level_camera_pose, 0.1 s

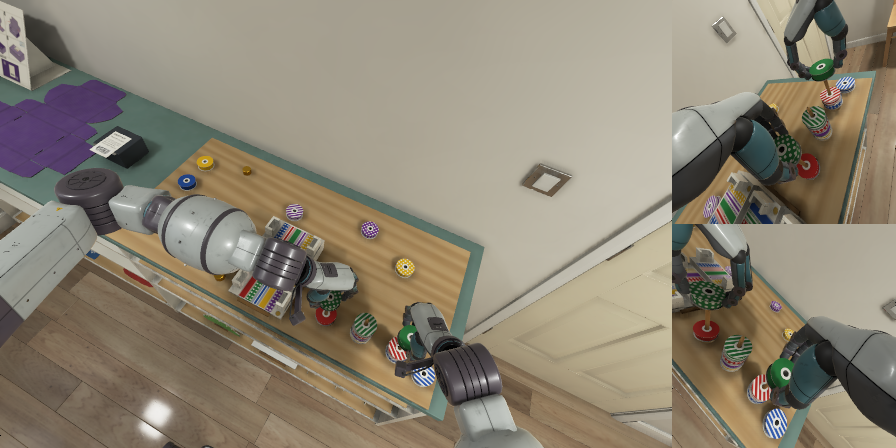R 261 765 212, 0 100 0, 10 0 99, 52, tips 21 20 153, 30 93 154, 6 92 155. L 68 767 304, 0 100 0, -92 0 -38, 52, tips 22 -20 153, 30 -92 154, 5 -93 155. Base. Camera 944, 9 82 57, 99 -10 0
R565691303500600500510500599052t500500500i500500500m500500500 L517692326500600500408500462052t500500500i500500500m500500500 B500500500

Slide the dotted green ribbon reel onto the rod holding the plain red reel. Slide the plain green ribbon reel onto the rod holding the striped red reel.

R565699303501600500510500599037t501510499i500494499m500497499 L517701326500600500408500462037t501489499i500506499m500505499
